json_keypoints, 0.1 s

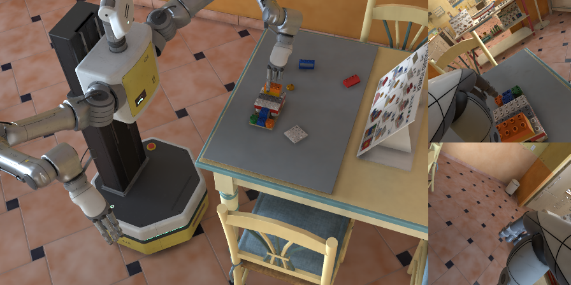R 371 -621 284, 0 0 -100, 90 -43 0, 104, tips 9 -10 133, 25 112 135, 7 113 135, -11 113 131. L 562 225 139, -7 -4 -100, -10 99 -3, 70, tips 9 8 134, 18 -110 135, 6 -47 85, -11 -43 71. Base. Camera 1070 -1174 1608, -31 55 -78, 91 41 -7
{"right": {"points": [371.1, -621.2, 404.5, 315.1, -594.6, 284.6, 426.8, -647.8, 284.4], "thumb": [8.8, -9.9, 133.1], "index": [24.9, 112.3, 134.9], "middle": [6.5, 112.7, 135.3], "ring": [-11.4, 113.1, 131.3]}, "left": {"points": [570.2, 229.6, 258.3, 557.7, 270.0, 137.2, 566.4, 180.2, 140.0], "thumb": [9.1, 7.8, 133.6], "index": [17.9, -110.0, 134.8], "middle": [6.2, -47.3, 84.9], "ring": [-10.5, -43.3, 70.8]}, "base": [0.0, 0.0, 0.000]}

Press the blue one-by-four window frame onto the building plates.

{"right": {"points": [370.9, -621.3, 404.4, 314.9, -594.8, 284.5, 426.6, -647.9, 284.3]}, "left": {"points": [570.3, 229.6, 258.1, 557.6, 271.5, 137.0, 566.6, 178.7, 139.9], "thumb": [9.2, 9.8, 133.2], "index": [16.5, -112.2, 134.0], "middle": [6.5, -47.2, 80.9], "ring": [-10.5, -43.3, 70.6]}}
